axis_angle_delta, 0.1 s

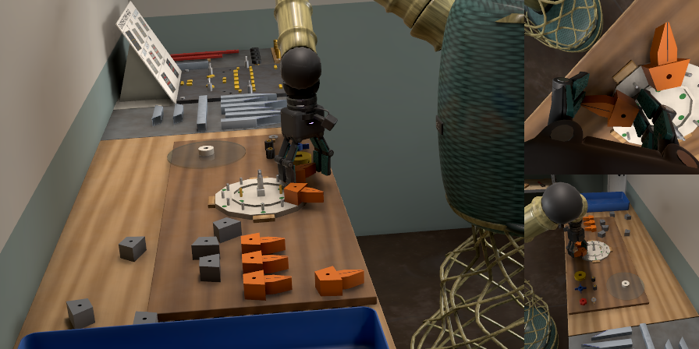R 498 38 58, 1 1 -100, 84 54 1, 80. Camera 558 1701 704, 2 -93 -36, -100 0 -6

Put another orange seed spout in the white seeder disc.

position: 0.0 0.0 -0.4; rotation: -0.50 0.60 -0.62 0.1; gripper: 7.0
